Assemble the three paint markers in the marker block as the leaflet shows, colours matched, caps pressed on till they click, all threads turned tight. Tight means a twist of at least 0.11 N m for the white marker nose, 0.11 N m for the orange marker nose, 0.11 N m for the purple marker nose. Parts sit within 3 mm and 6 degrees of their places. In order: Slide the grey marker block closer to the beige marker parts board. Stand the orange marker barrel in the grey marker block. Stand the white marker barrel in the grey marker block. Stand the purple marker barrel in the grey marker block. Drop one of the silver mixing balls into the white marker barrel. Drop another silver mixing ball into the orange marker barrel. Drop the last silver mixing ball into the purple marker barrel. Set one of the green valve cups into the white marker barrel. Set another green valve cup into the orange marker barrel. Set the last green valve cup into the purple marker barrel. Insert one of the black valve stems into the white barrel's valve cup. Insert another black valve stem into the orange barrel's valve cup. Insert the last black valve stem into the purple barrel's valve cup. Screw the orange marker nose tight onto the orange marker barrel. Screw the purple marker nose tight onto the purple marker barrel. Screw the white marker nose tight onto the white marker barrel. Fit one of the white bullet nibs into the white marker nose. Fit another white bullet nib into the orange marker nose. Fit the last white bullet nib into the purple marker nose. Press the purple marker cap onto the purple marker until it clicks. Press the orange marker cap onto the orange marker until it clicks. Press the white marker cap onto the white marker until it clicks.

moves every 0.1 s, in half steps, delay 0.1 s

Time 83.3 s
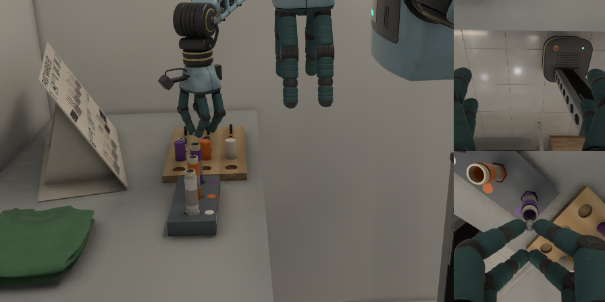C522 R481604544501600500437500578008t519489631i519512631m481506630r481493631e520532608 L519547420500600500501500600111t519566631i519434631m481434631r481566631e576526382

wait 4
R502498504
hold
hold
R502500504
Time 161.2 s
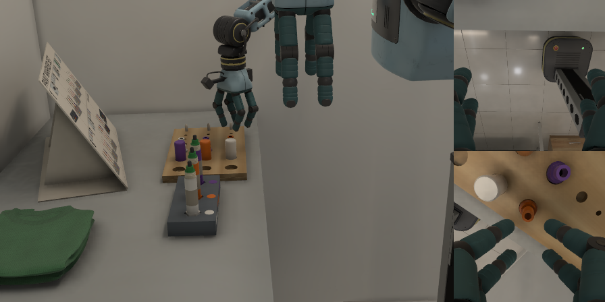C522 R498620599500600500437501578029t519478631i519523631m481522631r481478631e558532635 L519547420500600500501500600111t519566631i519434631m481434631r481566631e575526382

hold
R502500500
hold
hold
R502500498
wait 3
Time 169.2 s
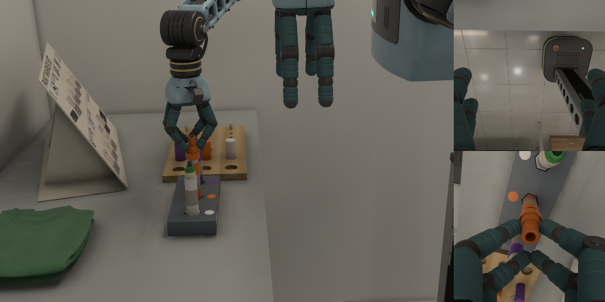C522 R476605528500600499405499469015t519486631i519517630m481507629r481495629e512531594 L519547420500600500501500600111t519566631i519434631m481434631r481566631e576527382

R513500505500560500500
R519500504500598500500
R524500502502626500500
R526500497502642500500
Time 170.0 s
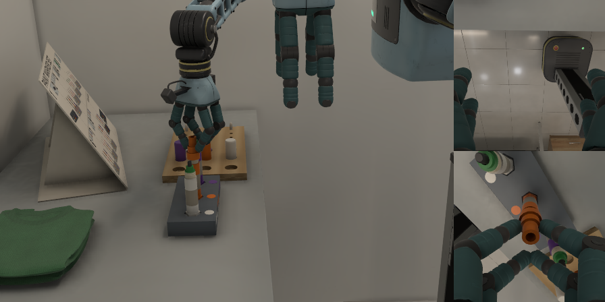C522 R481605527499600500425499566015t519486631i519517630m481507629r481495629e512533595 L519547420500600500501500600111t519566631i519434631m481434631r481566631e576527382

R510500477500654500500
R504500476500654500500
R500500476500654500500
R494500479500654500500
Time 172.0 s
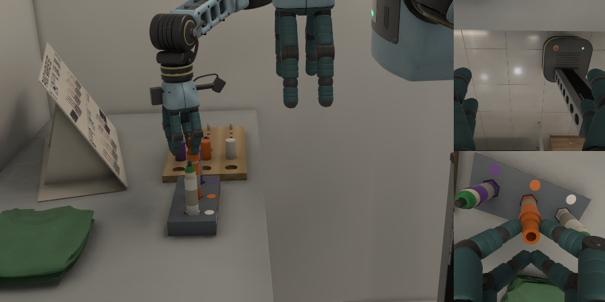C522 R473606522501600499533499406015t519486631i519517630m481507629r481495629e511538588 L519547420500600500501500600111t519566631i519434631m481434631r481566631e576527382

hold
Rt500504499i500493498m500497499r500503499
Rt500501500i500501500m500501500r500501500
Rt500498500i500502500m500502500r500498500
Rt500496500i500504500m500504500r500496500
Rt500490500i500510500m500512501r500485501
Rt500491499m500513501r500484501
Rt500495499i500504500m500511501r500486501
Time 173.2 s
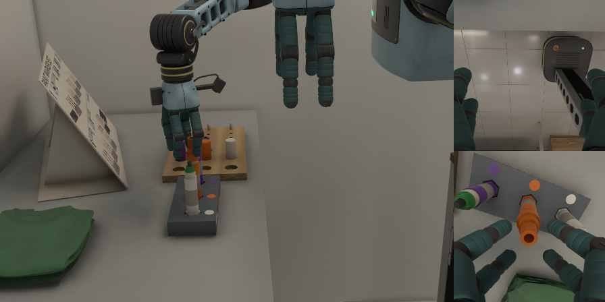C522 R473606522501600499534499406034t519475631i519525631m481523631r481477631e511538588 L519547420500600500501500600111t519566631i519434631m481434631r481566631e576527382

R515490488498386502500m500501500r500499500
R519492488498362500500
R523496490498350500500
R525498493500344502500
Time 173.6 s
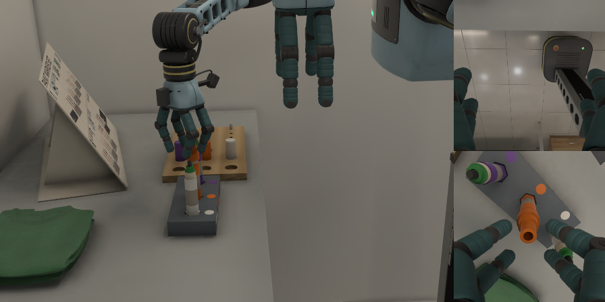C522 R474605520501600499577499436033t519475631i519525631m481524631r481476631e510537587 L519547420500600500501500600111t519566631i519434631m481434631r481566631e576527382

R528498497500344502500
R526498503500342502500
R525498510500342502500e501486510
R523500514500342500500e504486516
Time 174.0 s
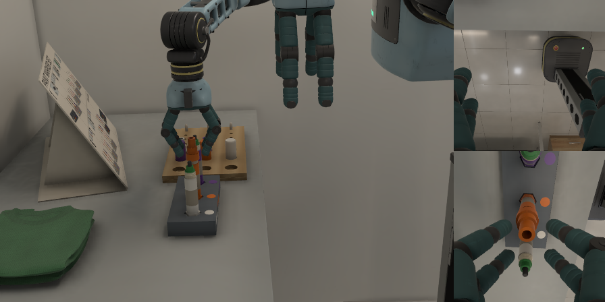C522 R478604519500600500599500515033t519475631i519525631m481524631r481476631e510536588 L519547420500600500501500600111t519566631i519434631m481434631r481566631e576527382

R522500518500342500500e504484518
R516500523500342500500
R511498525498342500500
R507498525500342500500
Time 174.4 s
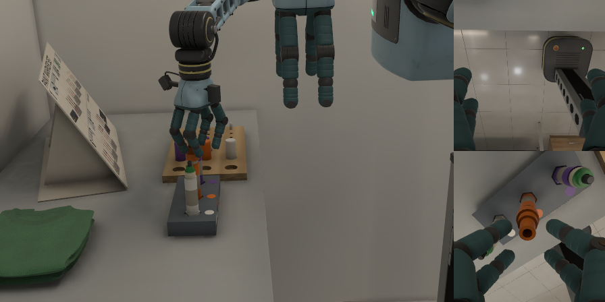C522 R481604521500600500553500585033t519475631i519525631m481524631r481476631e511534590 L519547420500600500501500600111t519566631i519434631m481434631r481566631e576526382

R501498526500344500500
R496500524500344500500
R492500525500342500500
R486500521498342500500
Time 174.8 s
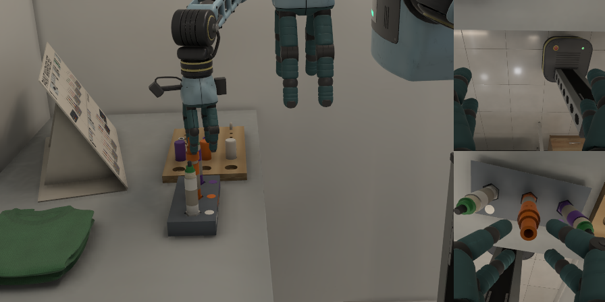C522 R481604525500600500470500595033t519475631i519525631m481524631r481476631e512533593 L519547420500600500501500600111t519566631i519434631m481434631r481566631e576526382

R482498518498342500500
R479504512500342500500
R479512508500342500500
R480520504500352500500
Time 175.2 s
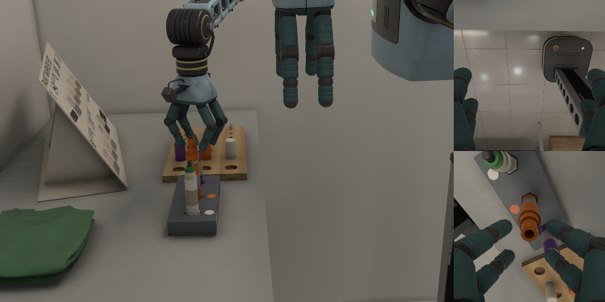C522 R479604528500600500408500540033t519475631i519525631m481524631r481476631e512532595 L519547420500600500501500600111t519566631i519434631m481434631r481566631e576527382

R482524500500370500500
R486520499500404500500
R492512501498442502500
hold
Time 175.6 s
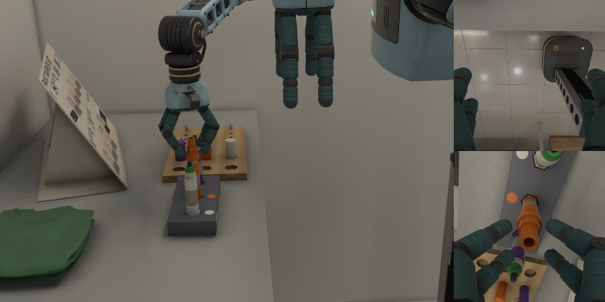C522 R475608528501600500405501467033t519475631i519525631m481524631r481476631e512534592 L519547420500600500501500600111t519566631i519434631m481434631r481566631e576527382

hold
R502500502500498500500
hold
hold
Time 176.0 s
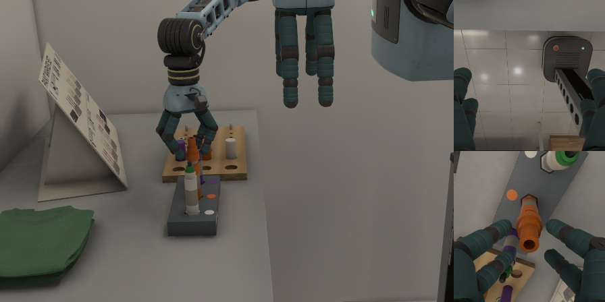C522 R475609528500600500410500456033t519475631i519525631m481524631r481476631e512534592 L519547420500600500501500600111t519566631i519434631m481434631r481566631e576527382

Rt500506500i500495500m500494500r500505500
Rt500512500i500489500m500488500r500511500
R502498500t500505500i500496500m500496500r500504500
Rt500507498i500489497m500489497r500511497
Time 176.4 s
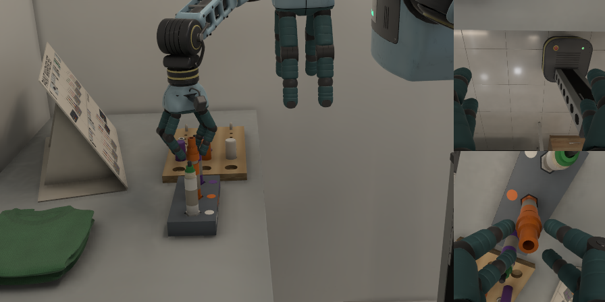C522 R475609528500600500410500457024t519481631i519521631m481520631r481480631e512534592 L519547420500600500501500600111t519566631i519434631m481434631r481566631e576527382

Rt500515493i500475489m500478490r500522490
Rt500523488i500464480m500468481r500532481
R502498502500504500500t500523488i500464479r500526484
R507498505500530500500t500524488i500462478m500477485r500523486e500494502
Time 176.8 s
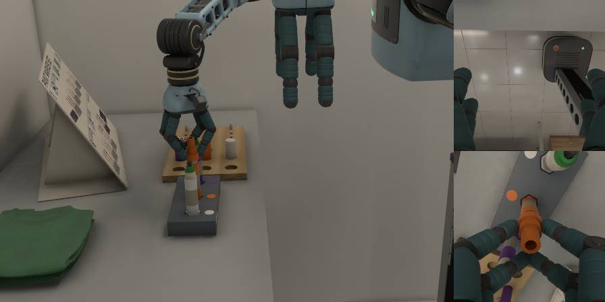C522 R475609527500600500410500457019t518484630i519519631m481505626r481494626e511534592 L519547420500600500501500600111t519566631i519434631m481434631r481566631e576527382

R513498509500562500500m500478486
R519498508500600500500r500522486
R525498506500630500500
R528500501500648500500
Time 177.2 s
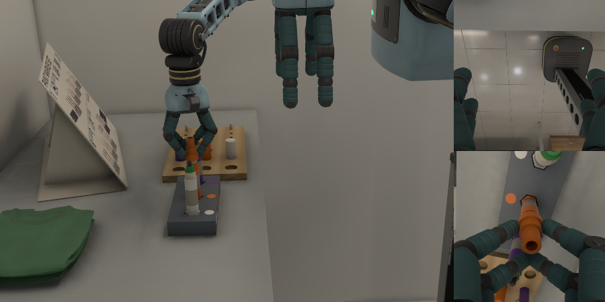C522 R476609528500600500402500481019t518484630i519519631m481505627r481495626e512533593 L519547420500600500501500600111t519566631i519434631m481434631r481566631e576526382

R528500497500658500500
R527500489500660500500
R523500484500660500500
R520500478500660500500e494504484
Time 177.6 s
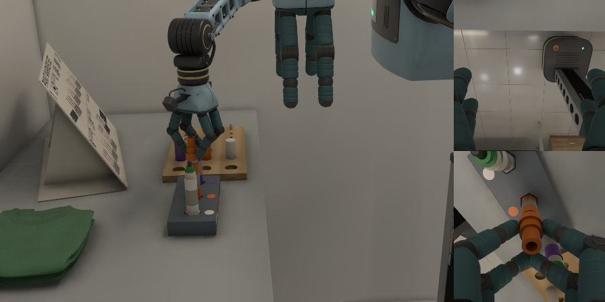C522 R480609527500600500420500559019t518484630i519519631m481505627r481495626e512535594 L519547420500600500501500600111t519566631i519434631m481434631r481566631e576526382

R514500477500660500500
R508500475500662500500
R502498476500662500500
R496498476500662500500
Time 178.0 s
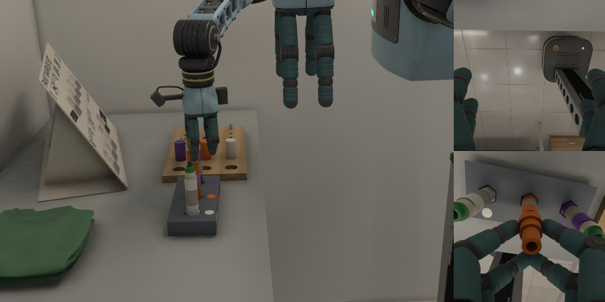C522 R482609524500600500494500600019t518484630i519519631m481505627r481495626e512536592 L519547420500600500501500600111t519566631i519434631m481434631r481566631e576526382

R492500477500660500500
R486500479500660500500
R482500484500660500500
R477500490500662502500
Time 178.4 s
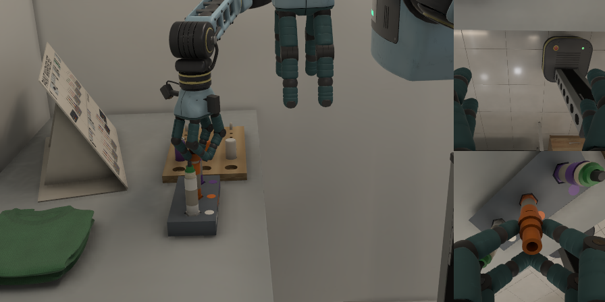C522 R481609520501600501573499568018t518484630i519519631m481505627r481495626e511538588 L519547420500600500501500600111t519566631i519434631m481434631r481566631e576526382

R475500494500662502500
R474498503500662502500
R475498507500660502500t500523489i500461477
R477500514500660500500
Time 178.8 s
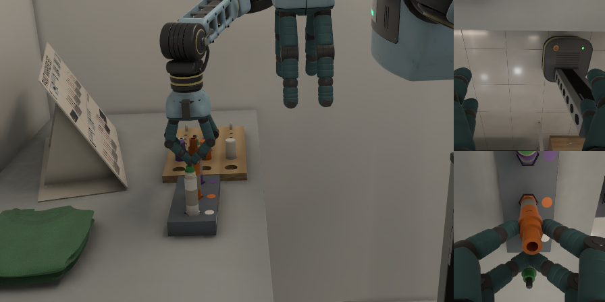C522 R477609518501600500599499487019t518484630i519519631m481505627r481495626e510540585 L519547420500600500501500600111t519566631i519434631m481434631r481566631e576526382

R482500518500658500500e502504504
R488500521500642500500
R494498519500618500500
R497498514500578500500
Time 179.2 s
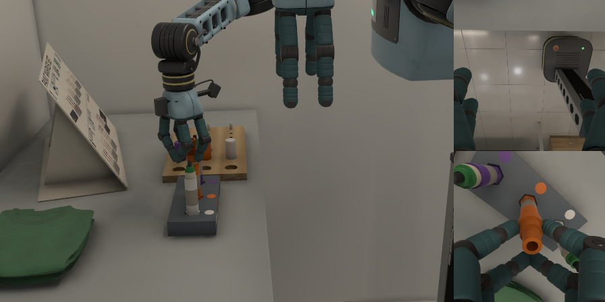C522 R473609520501600500556500417018t518484630i519518631m481505627r481495626e511541586 L519547420500600500501500600111t519566631i519434631m481434631r481566631e576526382

hold
hold
hold
hold
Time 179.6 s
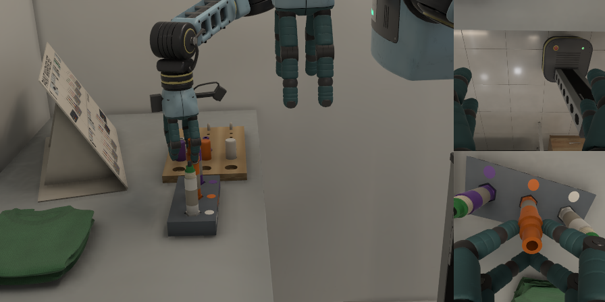C522 R472609522501600500525500403018t518484630i519518631m481505627r481495626e511542587 L519547420500600500501500600111t519566631i519434631m481434631r481566631e576526382

hold
Rt500512496i500479491m500488494r500512494
Rt500499500i500499500m500501500r500501500
Rt500498500i500502500m500502500r500498500
Rt500497500i500504500m500504500r500496500
Rt500494500i500506500m500510502r500489502
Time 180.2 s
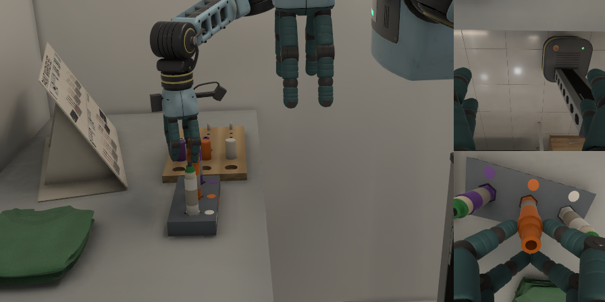C522 R472609522501600500525500403023t518481631i519521631m481508627r481493627e511542587 L519547420500600500501500600111t519566631i519434631m481434631r481566631e576526382

R502500502t500493500i500506500m500513503r500487503
Rt500496500i500502500m500512503r500487503
Rm500509502r500491502
R504492500500484502500r500494501
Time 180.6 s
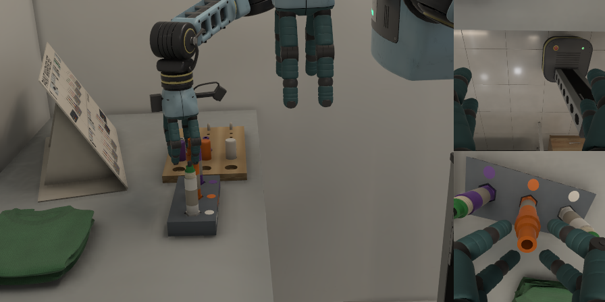C522 R472609522501600500525500403035t518475631i519526631m481520630r481480630e511542587 L519547420500600500501500600111t519566631i519434631m481434631r481566631e576526382

R506480495500456502500
R509470491500420500500r500498501
R513470487500384500500
R519478486500360500500
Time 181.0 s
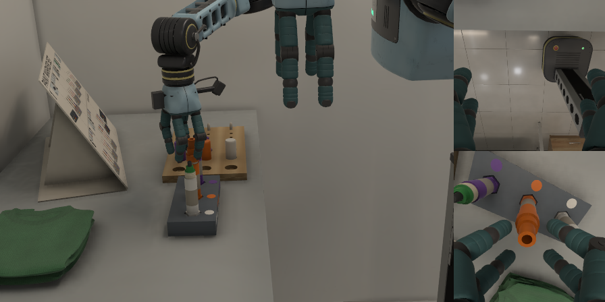C522 R473606521500600500549500413034t518475631i519525631m481523631r481476631e511540587 L519547420500600500501500600111t519566631i519434631m481434631r481566631e576526382

R521488488500348500500m500501500
R525494491500342500500
R526498497500340500500
R528498503500340500500
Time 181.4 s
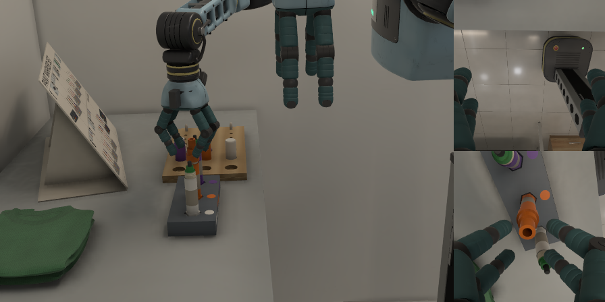C522 R476604519500600500597500476034t518475631i519525631m481524631r481476631e510538586 L519547420500600500501500600111t519566631i519434631m481434631r481566631e576526382

R527498509500340500500
R525498514498340500500
R522500518498340500500
R518500520500340500500
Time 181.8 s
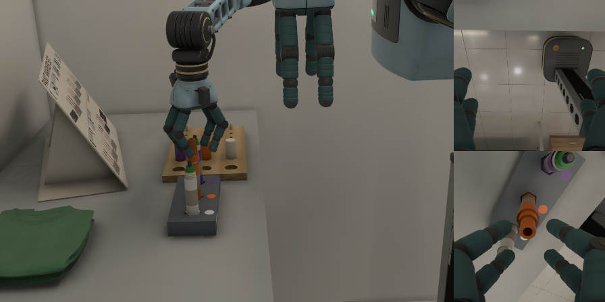C522 R480604520500600500581500559034t518475631i519525631m481524631r481476631e511537588 L519547420500600500501500600111t519566631i519434631m481434631r481566631e576526382

R513500525500340500500
R507498525500340500500
R501498528500340500500
R497500526500340500500
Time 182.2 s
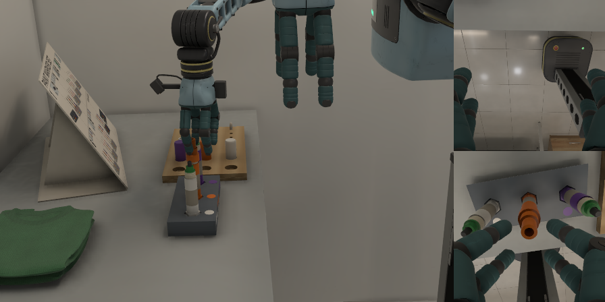C522 R482604523500600500506500600034t518475631i519525631m481524631r481476631e512535592 L519547420500600500501500600111t519566631i519434631m481434631r481566631e576526382

R492500525500340500500
R488500521500340500500e501486506
R484498518500340500500
R479504514500338500500
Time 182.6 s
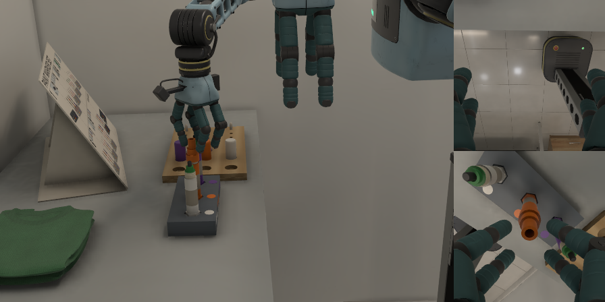C522 R480604527500600500428500569034t518475631i519525631m481524631r481476631e512534594 L519547420500600500501500600111t519566631i519434631m481434631r481566631e576526382

R477514508500338500500
R478522504500350500500
R482526500500368500500
R488522499500402500500
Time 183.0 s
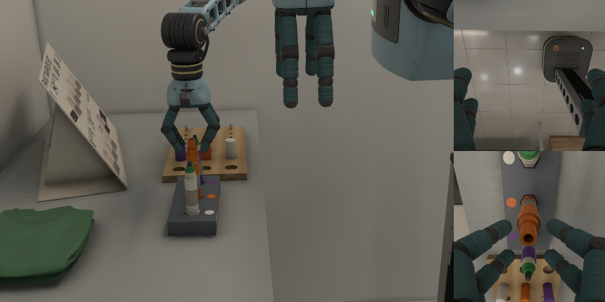C522 R476607528500600500400500491034t518475631i519525631m481524631r481476631e512533593 L519547420500600500501500600111t519566631i519434631m481434631r481566631e576526382

R494514501498442500500
hold
hold
hold
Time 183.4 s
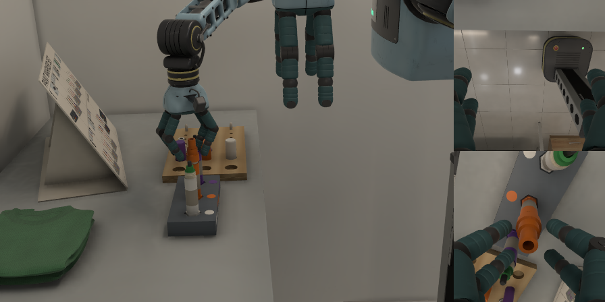C522 R475609527500600500409500458034t518475631i519525631m481524631r481476631e512535592 L519547420500600500501500600111t519566631i519434631m481434631r481566631e576526382

hold
Rt500505501i500494500m500495501r500506500
Rt500511501i500488500m500489501r500512500
Rt500511500m500489500
Rt500506498i500489497m500490497r500510497
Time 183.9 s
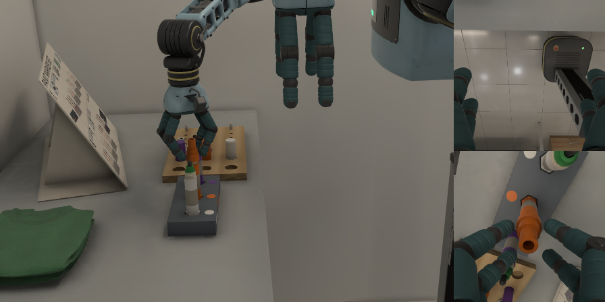C522 R475609527500600500409500458025t518480631i519520631m481520631r481480631e512535592 L519547420500600500501500600111t519566631i519434631m481434631r481566631e576526382

Rt500513493i500476489m500480490r500520490
R500500502t500522489i500464479m500471482r500529482
R502500502500504500500t500523488i500464478m500475483r500525483
R506498503500528500500t500525488i500463478m500477485r500523485
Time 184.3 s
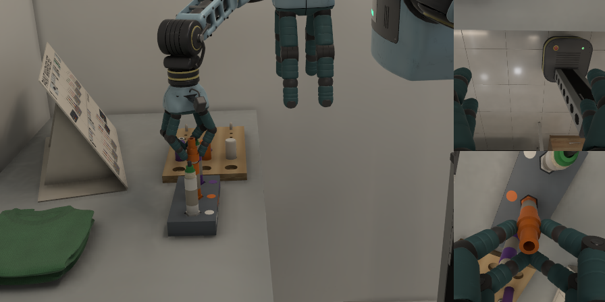C522 R475609527500600500409500458019t518482630i519517631m481506627r481495627e512535592 L519547420500600500501500600111t519566631i519434631m481434631r481566631e576526382

R511498507500558500500
R519498508500598500500
R523500508502628500500
R526500501502646500500
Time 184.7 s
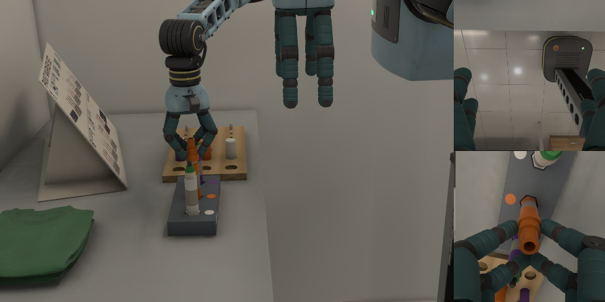C522 R476609528500600500402500482018t518483630i519517631m481505626r481495626e512535593 L519547420500600500501500600111t519566631i519434631m481434631r481566631e576526382

R528500495500654500500e500502500
R527500489500656500500
R525500485500658500500
R520500480500658500500
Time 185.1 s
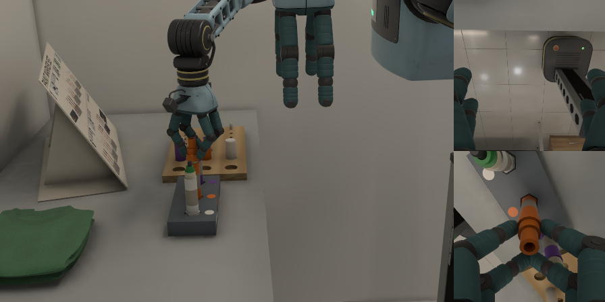C522 R480609527500600500419500559018t518483630i519517631m481505626r481495626e513535594 L519547420500600500501500600111t519566631i519434631m481434631r481566631e576526382

R514500477500658500500
R508498475500658500500
R501498474500658500500
R497500474500658500500
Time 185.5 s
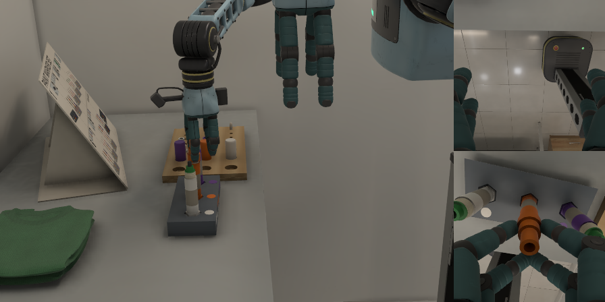C522 R482609524500600501491499600018t518483630i519517631m481505626r481495626e512537592 L519547420500600500501500600111t519566631i519434631m481434631r481566631e576526382

R492500477500658500500
R486500479500658502500
R482500484500658502500
R479500490500658502500t501524489i500463477
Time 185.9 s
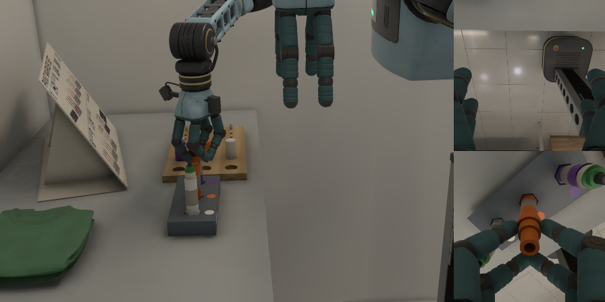C522 R481609520501600501570499571018t518483630i519517631m481505626r481495626e511540588 L519547420500600500501500600111t519566631i519434631m481434631r481566631e576526382

R475498494500658500500
R474498501498658500500e499508490
R475500507500658502500e499506492
R477500512500658502500e500506496
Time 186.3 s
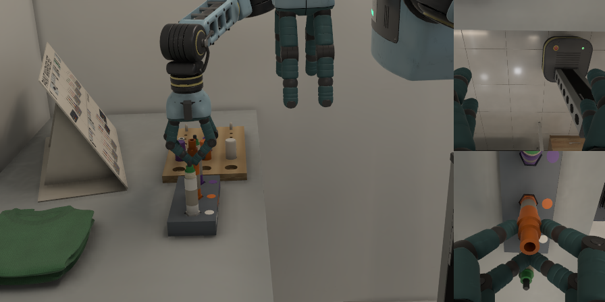C522 R477610518501600500600499493018t519483630i519517631m481505626r481495626e511542585 L519547420500600500501500600111t519566631i519434631m481434631r481566631e576526382

R481500516500656502500
R486498519500640500500
R492500519500616500500
R497498514500576500500
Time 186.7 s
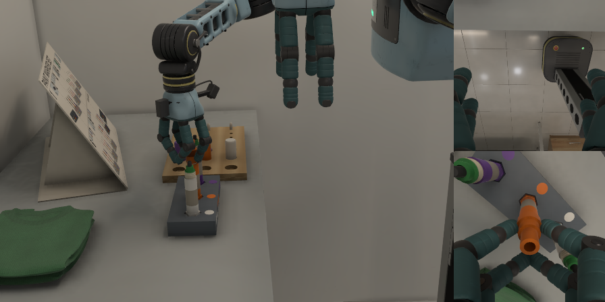C522 R473610520500600500561500421018t519483630i519517631m481505626r481495626e511543586 L519547420500600500501500600111t519566631i519434631m481434631r481566631e576526382

R501500508500542500500
hold
hold
hold
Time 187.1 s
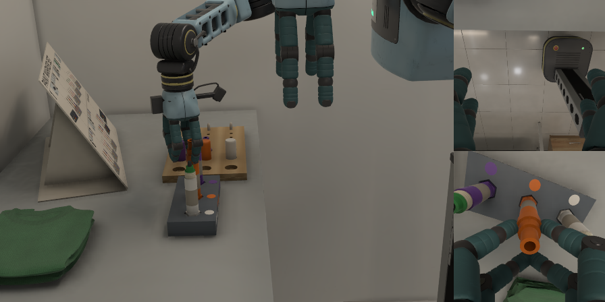C522 R473610521500600500532500405018t519483630i519517631m481505626r481495626e512544587 L519547420500600500501500600111t519566631i519434631m481434631r481566631e576526382

hold
Rt500513496i500479491m500488494r500512494
Rt500499500i500500501m500499500r500499500
Rt500498500i500502500m500502500r500498500
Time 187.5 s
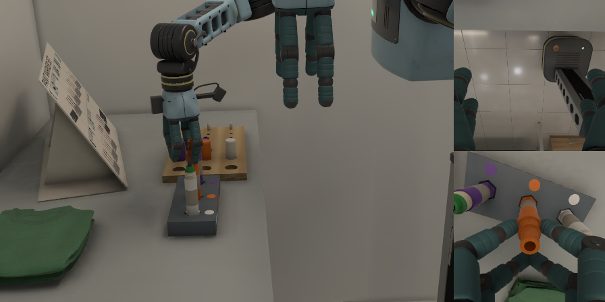C522 R473610521500600500531500405019t519482630i519517631m481506627r481495627e512544587 L519547420500600500501500600111t519566631i519434631m481434631r481566631e576526382

Rt500496500i500504500m500504500r500496500
Rt500494500i500506499m500511501r500490501
R502498502t500494500m500513503r500487503
Rt500498500m500512503r500487503
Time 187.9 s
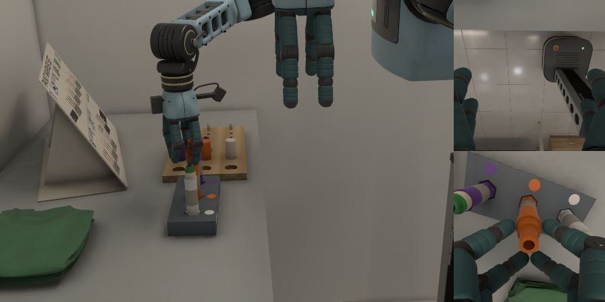C522 R473610521500600500531500405028t519478631i519521631m481510627r481490627e512544587 L519547420500600500501500600111t519566631i519434631m481434631r481566631e576526382

Ri500501500m500508502
R502490500500484500500m500505501r500494501
R504478496500456500500m500503501r500496501
R509468491500420500500m500502501
